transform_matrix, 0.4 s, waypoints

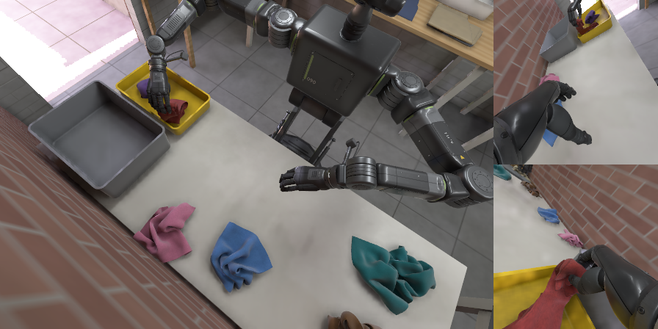R 438 -449 113, 29 27 -92, 67 63 39, 3, tips 17 42 123, 23 60 126, 4 59 126, -13 53 122, -28 54 109. L 411 133 173, 0 0 -100, -36 93 0, 90, tips 15 6 124, 21 -100 125, 4 -100 125, -13 -99 122, -27 -99 105. Base. Camera 764 115 892, -38 -20 -90, -59 80 7
right matrix: -0.682 0.673 0.287 0.438 0.731 0.626 0.270 -0.449 0.002 0.394 -0.919 0.113; gripper: 0.003; thumb: 0.017 0.042 0.123; index: 0.023 0.060 0.126; middle: 0.004 0.059 0.126; ring: -0.013 0.053 0.122; little: -0.028 0.054 0.109
left matrix: -0.933 -0.361 -0.004 0.411 -0.361 0.933 -0.001 0.133 0.004 0.000 -1.000 0.173; gripper: 0.090; thumb: 0.015 0.006 0.124; index: 0.021 -0.100 0.125; middle: 0.004 -0.100 0.125; ring: -0.013 -0.099 0.122; little: -0.027 -0.099 0.105
base: 0.000 0.000 0.000

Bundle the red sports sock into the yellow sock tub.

right matrix: -0.652 0.676 0.345 0.435 0.759 0.580 0.297 -0.453 0.001 0.455 -0.890 0.095; gripper: 0.000; thumb: 0.020 0.070 0.108; index: 0.020 0.040 0.117; middle: 0.005 0.049 0.121; ring: -0.012 0.053 0.122
left matrix: -0.933 -0.361 -0.004 0.410 -0.361 0.933 -0.003 0.133 0.005 -0.001 -1.000 0.173; gripper: 0.091; ring: -0.012 -0.099 0.122; little: -0.028 -0.099 0.105
